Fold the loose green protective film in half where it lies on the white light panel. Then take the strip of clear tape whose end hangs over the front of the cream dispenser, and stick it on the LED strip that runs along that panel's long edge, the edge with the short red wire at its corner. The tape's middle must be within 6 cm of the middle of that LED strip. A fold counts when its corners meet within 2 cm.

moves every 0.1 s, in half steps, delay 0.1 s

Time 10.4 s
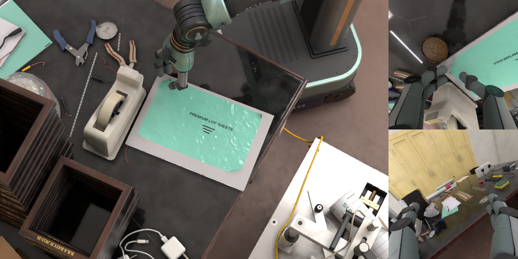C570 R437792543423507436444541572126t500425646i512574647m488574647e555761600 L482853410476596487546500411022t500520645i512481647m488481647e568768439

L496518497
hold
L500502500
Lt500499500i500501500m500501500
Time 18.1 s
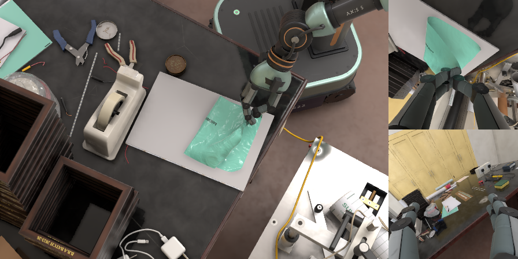C570 R437792543423507436444541572126t500425646i512574647m488574647e555761599 L530845383464578449592538492000t500494641i512507643m488506643e615754429

L513532518506492511500t500481486
L511532518506494511500
L510528516505494509500m500516490
L506516511503496507500t500484488
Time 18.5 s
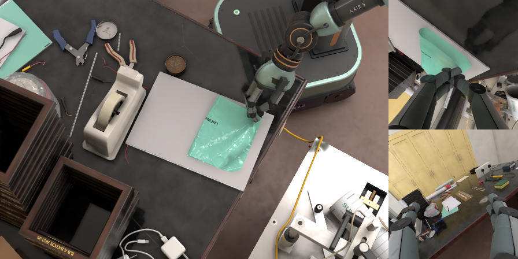C570 R437792543423507436444541572126t500425646i512574647m488574647e555761599 L532851387460577450589545499000t500491640i512507642m488506643e615756434

L503506505
L502500500
hold
Lt500484488
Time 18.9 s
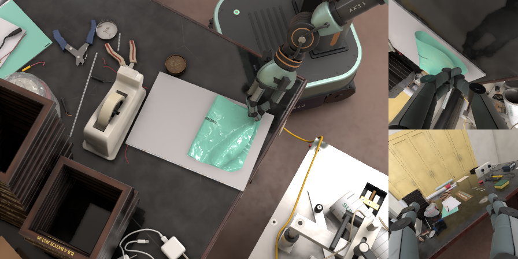C570 R437792543423507436444541572126t500425646i512574647m488574647e555761599 L533853388460577450588547500000t500491640i512507642m488506643e614757435

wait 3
Lt500514506i500489504m500489504
hold
Lt500513505
Lt500512505i500492503m500492503
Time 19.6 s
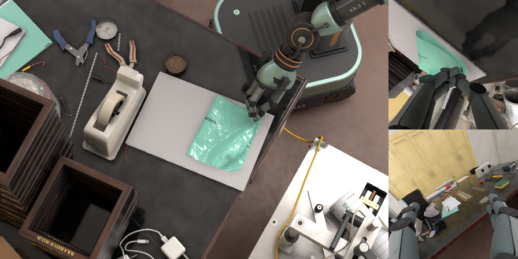C570 R437792543423507436444541572126t500425646i512574647m488574647e555761599 L533853388460577450588547500000t500493640i512504644m488503644e614757435

Lt500513505i500492503
Li500491504
Lm500491504
Lt500513505
Li500490504
Lt500513505m500490504
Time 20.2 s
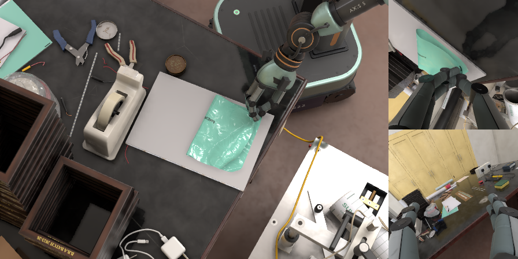C570 R437792543423507436444541572126t500425646i512574647m488574647e555761599 L533853388460577450588547500000t500494640i512504644m488504644e614757435

Lt500513505
Li500489504m500489504
Lt500514505
hold
Li500488505m500488505
Li500487505
Lt500514505
Lm500487505
hold
Lt500514506
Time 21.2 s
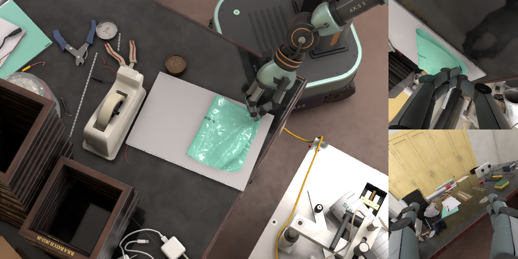C570 R437792543423507436444541572126t500425646i512574647m488574647e555761599 L533853388460577450588547500000t500496638i512505642m488505642e614757435

Lt500514505m500487506
Li500487506
hold
Lt500513505i500487506m500487506
Lt500513504i500487506m500487506
hold
Li500487506m500487506
Lt500511504i500487506m500487506
L498492498498500498500t500511504
L489476490497504493500
L482458483493508491500
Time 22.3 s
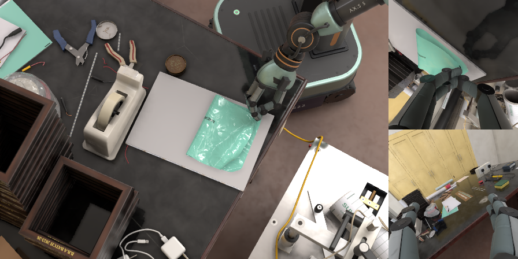C570 R437792543423507436444541572126t500425646i512574647m488574647e555761599 L533853388460577450589546500000t500498637i512508641m488507641e614757435

L477448478492508487500
L475446476492508487500t500511504
L474444474492510487500
L476448474492512485500
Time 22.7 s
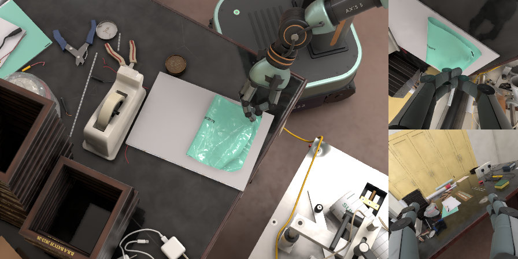C570 R437792543423507436444541572126t500425646i512574647m488574647e555761599 L528843384464577448592538493000t500498637i512508641m488507641e615755430

L477452476492510485500
L480456475494510487500
L482460475494510487500
L482460473494510487500
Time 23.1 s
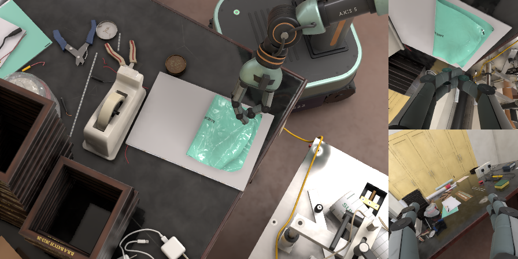C570 R437792543423507436444541572126t500425646i512574647m488574647e555761599 L524833378468578447595528484000t500499637i512508641m488508641e613753422

L482460473494510487500
L484462471494512487500
L486466476494510489500
L489474482495506491500
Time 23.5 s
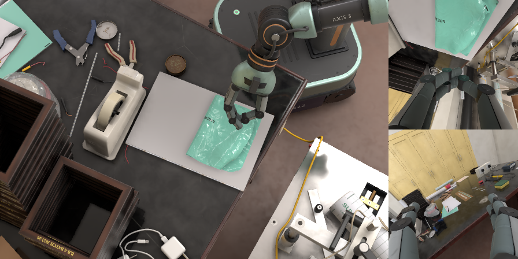C570 R437792543423507436444541572126t500425646i512574647m488574647e555761599 L520825372471579446595518475000t500499637i512508641m488508641e610750414

L493484491497504495500
hold
hold
hold
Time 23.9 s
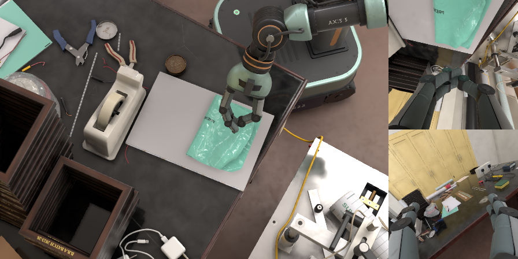C570 R437792543423507436444541572126t500425646i512574647m488574647e555761599 L518822370472579445595513471000t500499637i512508641m488508641e609749411

hold
L503516507500500498500
L502534514503502494500
L503548519503504492500
L503554521503504490500
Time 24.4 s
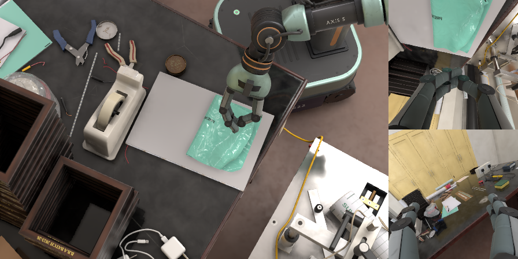C570 R437792543423507436444541572126t500425646i512574647m488574647e555761599 L518826371474580446595511471000t500499637i512508641m488508641e608752415

L505558523503504490500
L503554521503504490500
L503546517503504492500
L502534514503504494500
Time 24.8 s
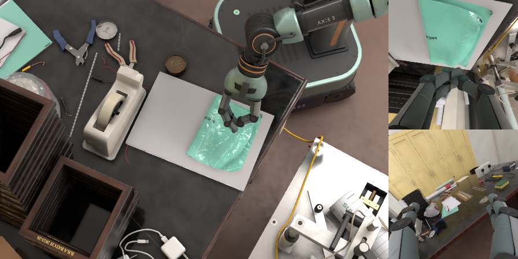C570 R437792543423507436444541572126t500425646i512574647m488574647e555761599 L519838376478583449595505468000t500499637i512508641m488508641e603758423

L503518509
hold
hold
L486510488498496502500
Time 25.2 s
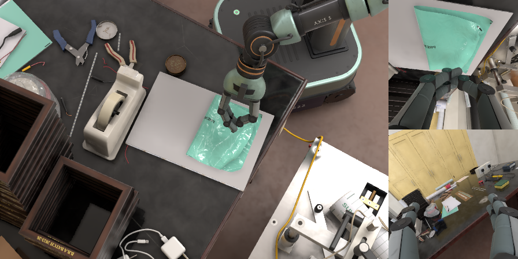C570 R437792543423507436444541572126t500425646i512574647m488574647e555761599 L519842377479584450594504467000t500499637i512508641m488508641e601760426

L469524475497494506500
L457532467497492508500
L455532465497492506500
L458530467499494506500
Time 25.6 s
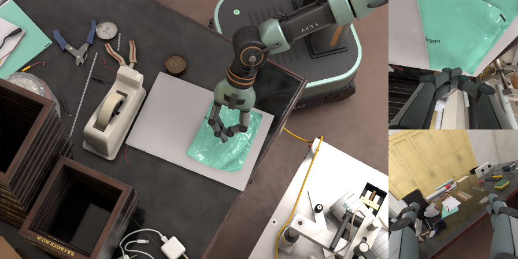C570 R437792543423507436444541572126t500425646i512574647m488574647e555761599 L512847372478582448595507471000t500499637i512508641m488508641e594763426

L466528471499494506500
L479524481
L491518491500498502500
L499514496
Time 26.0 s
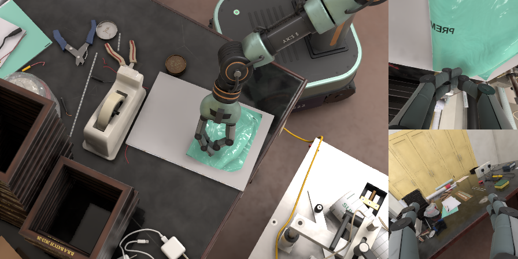C570 R437792543423507436444541572126t500425646i512574647m488574647e555761599 L506853366478581446596509474000t500499637i512508641m488508641e582765426

L500512500
L495508503
L489504506
L485500508
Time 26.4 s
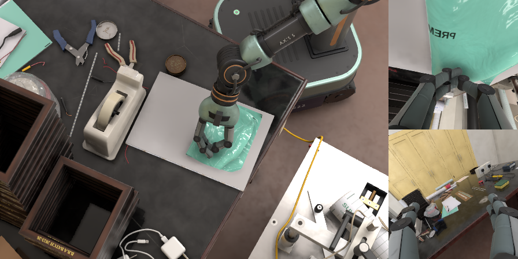C570 R437792543423507436444541572126t500425646i512574647m488574647e555761600 L505856366478581446596510475000t500499637i512508641m488508641e579765426

L484498510t500497499i500498502m500498502
L484498510t500487493i500507497m500507497
L484498510t500481490i500511494m500511494
Li500511493m500511493
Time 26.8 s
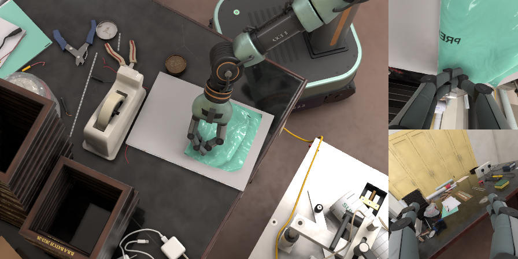C570 R437792543423507436444541572126t500425646i512574647m488574647e555761599 L501856368478581446596510475000t500496637i512509641m488509641e576765427

Lt500483490m500511493
L502498500i500511493m500512493
Lt500483490i500512493
Lt500483489i500512492m500513492
Lt500483488
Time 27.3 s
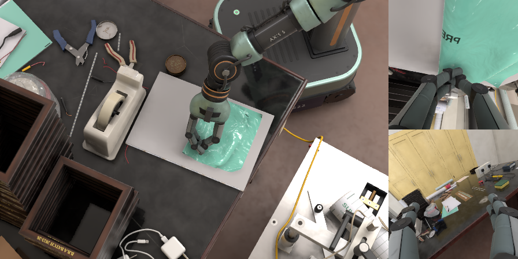C570 R437792543423507436444541572126t500425646i512574647m488574647e555761599 L500856369478581446596510475000t500493639i512509642m488508642e575766428

Lt500483487i500513491
hold
Lt500483489i500514491m500514491
hold
hold
Lt500483488
Lt500483487
hold
hold
Lt500483487
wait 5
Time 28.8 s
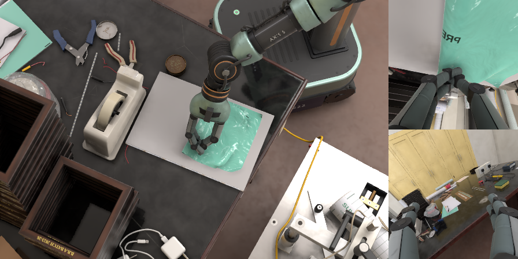C570 R437792543423507436444541572126t500425646i512574647m488574647e555761599 L500856369478581446596510475000t500491640i512508643m488507643e575766428

hold
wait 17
L504486499
L507474493
L519476481
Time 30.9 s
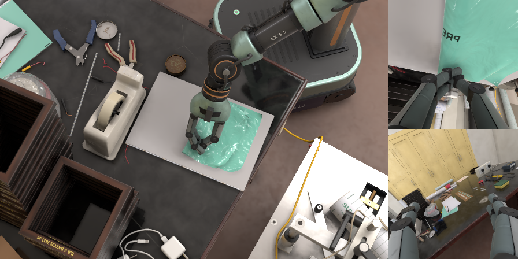C570 R437792543423507436444541572126t500425646i512574647m488574647e555761599 L501854368478581446596510474000t500491640i512508643m488508643e575766428

L529486472
L528498474
L519506481
L511512492
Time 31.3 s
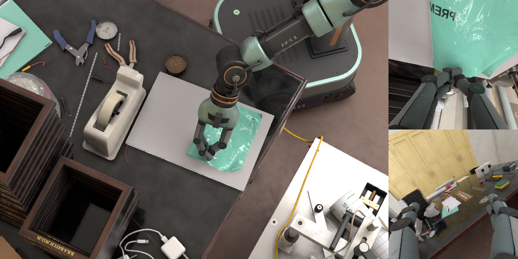C570 R438792543423507436444541572126t500425646i512574647m488574647e555761600 L505852363478581446596510475000t500491640i512508643m488508643e580764424

L504514499
L499512504
L495510505
L491504509
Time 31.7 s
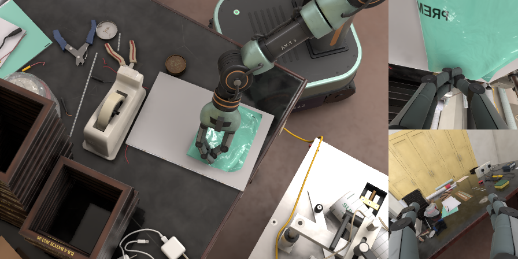C570 R437792543423507436444541572126t500425646i512574647m488574647e555761599 L506855363478581446596510474000t500491640i512508643m488508643e579764424

L488500512
L488498512
L488498512
hold
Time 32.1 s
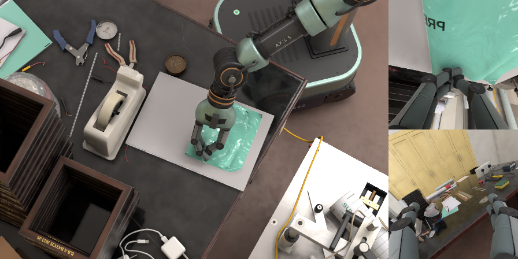C570 R437792543423507436444541572126t500425646i512574647m488574647e555761599 L503856365478581446596510475000t500491640i512508643m488508643e577765425

hold
hold
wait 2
L502484498
L509472495
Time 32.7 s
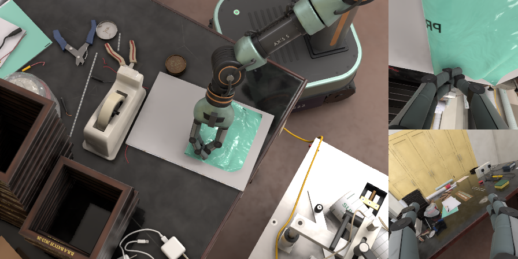C570 R437792543423507436444541572126t500425646i512574647m488574647e555761600 L502856366478581446596510475000t500491640i512508643m488508643e576765426

L528474488
L545488483
L543500482
L530506486
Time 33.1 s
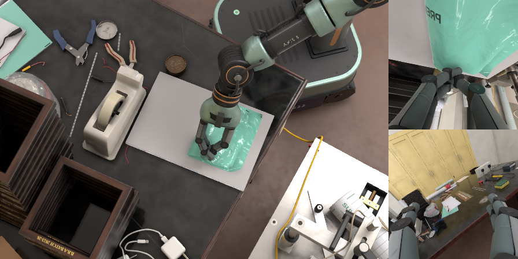C570 R437792543423507436444541572126t500425646i512574647m488574647e555761600 L507852363478581446596510475000t500491640i512508643m488508643e583764423

L515512494
L508516499
L504514499
L509510497
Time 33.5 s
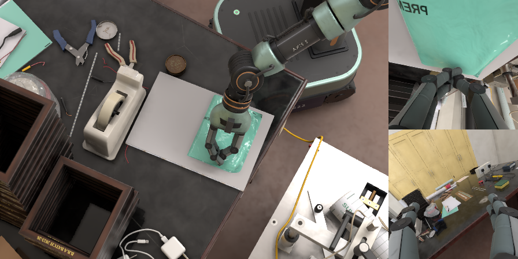C570 R437792543423507436444541572126t500425646i512574647m488574647e555761599 L511854362478581446596510475000t500491640i512508643m488508643e584763422

L515504496
L521500493t500484488
L522498491
L522498491
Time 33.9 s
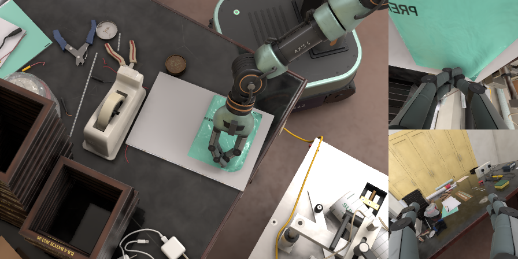C570 R437792543423507436444541572126t500425646i512574647m488574647e555761599 L514856361478581446596510475000t500491640i512508643m488508643e585763422

L521498493
L519498495
L511498496
hold
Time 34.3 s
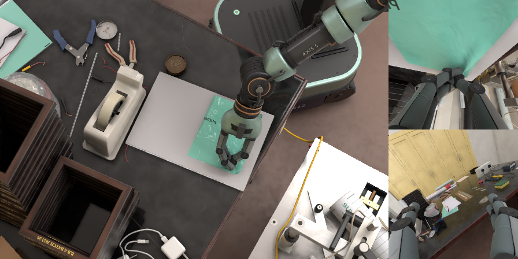C570 R437792543423507436444541572126t500425646i512574647m488574647e555761599 L518856359478581446596510475000t500491640i512508643m488508643e588762421

L502498500
hold
Lt500483487
hold
Lt500484488
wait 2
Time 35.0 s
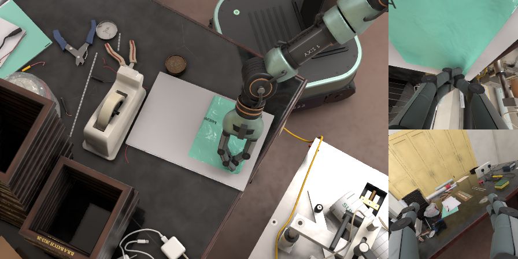C570 R437792543423507436444541572126t500425646i512574647m488574647e555761599 L518856359478581446596510475000t500491640i512508643m488508643e588762420

hold
hold
Lt500484487
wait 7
Lt500484488
hold
hold
hold
hold
hold
hold
Lt500484487
hold
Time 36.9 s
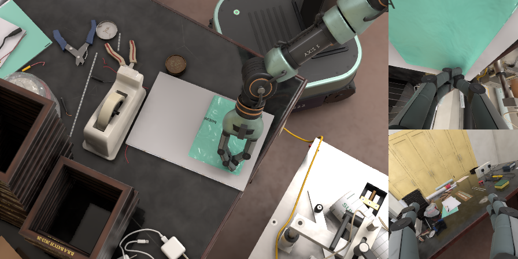C570 R437792543423507436444541572126t500425646i512574647m488574647e555761599 L518856359478581446596510475000t500491640i512508643m488508643e588762420

L502486502
L501470504t500485490
L500462510t500489492i500508494m500508494
L499460518500502500500t500506500i500489501m500490501
L499458534500504498500t500529506i500473504m500477503
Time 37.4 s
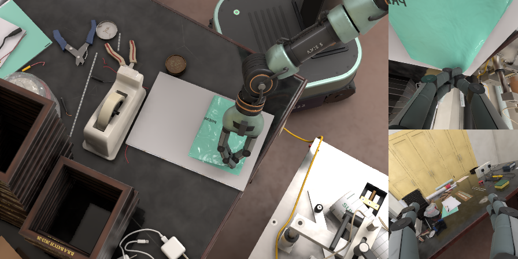C570 R437792543423507436444541572126t500425646i512574647m488574647e555761599 L518851360478581446596510475000t500491640i512508643m488507643e592760420

L498458552501506494500t500532506m500472504
L496460564501508492500t500532507
L494460564503508492500t500530508i500475505m500474506
L495466556503506494500t500537506i500509498m500510498
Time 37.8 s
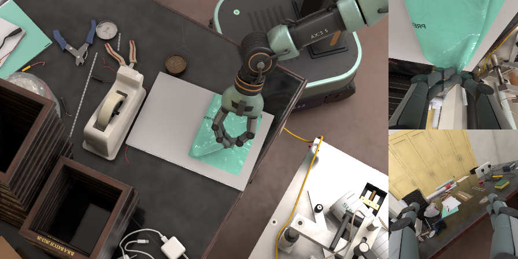C570 R437792543423507436444541572126t500425646i512574647m488574647e555761599 L517843369478583448595506471007t500512643i512490645m488488645e598760422

L498474542503504496500t500546500i500503501m500505501
L498484524t500526498i500492501m500494501
L500492510t500501496
L502498502t500485497
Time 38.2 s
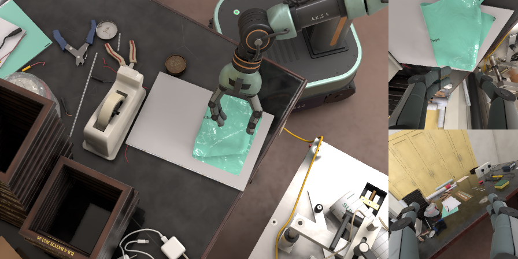C570 R437792543423507436444541572126t500425646i512574647m488574647e555761599 L516837378479584450595504468055t500558648i512486646m488486646e601760425

Lt500485499m500495500
Lt500488500
Lt500488500
Lt500488500
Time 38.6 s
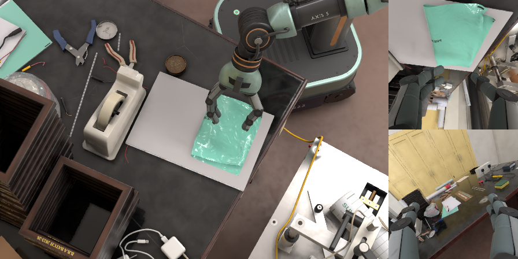C570 R437792543423507436444541572126t500425646i512574647m488574647e555761599 L517837379479584450595504468049t500541646i512475647m488475647e601760426

Lt500490500i500501500m500501500
Lt500488497i500511497m500511497
L502500500t500497500i500500499m500500499
L502506498501496506500t500499500i500498500m500498500
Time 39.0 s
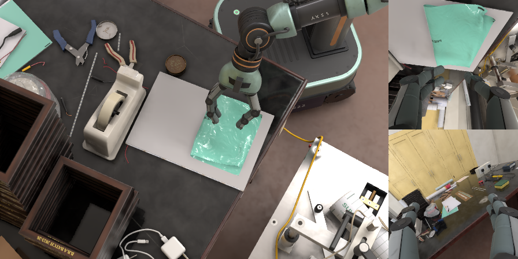C570 R437792543423507436444541572126t500425646i512574647m488574647e555761599 L517837379479584450595504468033t500528645i512477646m488477646e601760426

L504512499502490514500t500501501
L507518497501486518500m500497501
L507520497503486519500
L505520497503484521500
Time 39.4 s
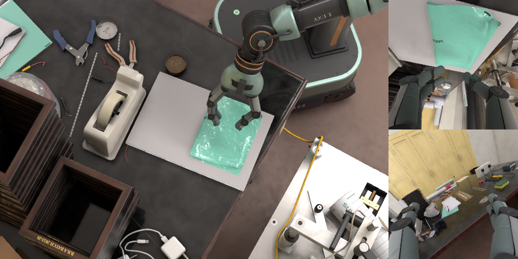C570 R437792543423507436444541572126t500425646i512574647m488574647e555761599 L517839378476583449596512473034t500526645i512476646m488476646e602760426

L505518495503484521500
L507520497503484521500
L507522497503484521500
L505522497503486521500
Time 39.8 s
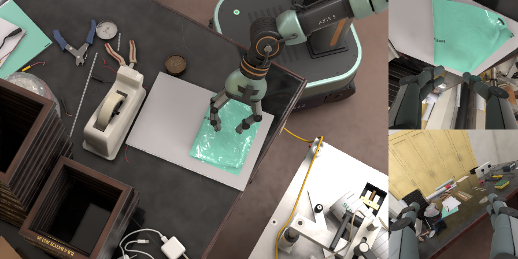C570 R437792543423507436444541572126t500425646i512574647m488574647e555761599 L518844377469580448595527485034t500526645i512476646m488475647e603760428

L505520497503486521500
L505518497503484519500
L507518497503486517500
L502516498502492512500
